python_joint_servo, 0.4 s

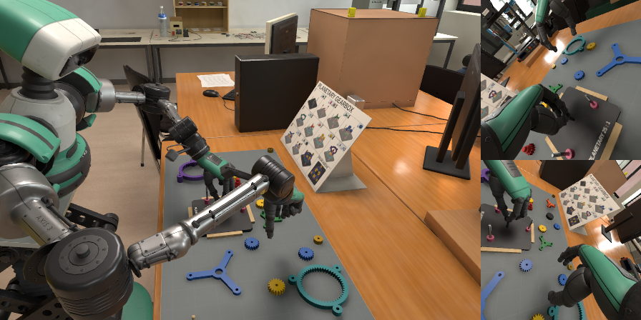R joints 90 55 -72 90 97 -62 -25, 599 -189 861, 0 0 -100, 55 83 0, 63, tips 14 7 124, 24 86 126, 6 86 125, -10 40 66, -21 39 59. L joints 84 40 -82 121 44 -69 55, 487 1 809, 4 -3 -100, -87 49 -4, 0, tips 15 -39 123, 23 -54 125, 6 -54 124, -10 -40 65, -21 -39 58. Torso joints 156. Base. Camera 401 -784 1377, 16 86 -49, 98 -17 2
right.servo_j([1.568, 0.953, -1.261, 1.573, 1.697, -1.085, -0.445])
right.gripper.move(0.063)
right.move_thumb(0.014, 0.007, 0.124)
right.move_index(0.024, 0.086, 0.126)
right.move_middle(0.006, 0.086, 0.125)
right.move_ring(-0.010, 0.040, 0.066)
right.move_little(-0.021, 0.039, 0.059)
left.servo_j([1.472, 0.704, -1.427, 2.113, 0.763, -1.197, 0.956])
left.gripper.move(0.000)
left.move_thumb(0.015, -0.039, 0.123)
left.move_index(0.023, -0.054, 0.125)
left.move_middle(0.006, -0.054, 0.124)
left.move_ring(-0.010, -0.040, 0.065)
left.move_little(-0.021, -0.039, 0.058)
torso.move(0.156)
base.move(0.000, 0.000, 0.000)

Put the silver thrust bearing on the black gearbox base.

right.servo_j([1.569, 0.948, -1.261, 1.565, 1.699, -1.088, -0.449])
right.gripper.move(0.064)
right.move_thumb(0.015, 0.007, 0.124)
left.servo_j([1.452, 0.699, -1.444, 2.097, 0.746, -1.182, 0.954])
left.move_thumb(0.016, -0.052, 0.119)
left.move_index(0.022, -0.049, 0.123)
left.move_middle(0.006, -0.048, 0.121)
left.move_ring(-0.010, -0.040, 0.061)
left.move_little(-0.020, -0.040, 0.055)
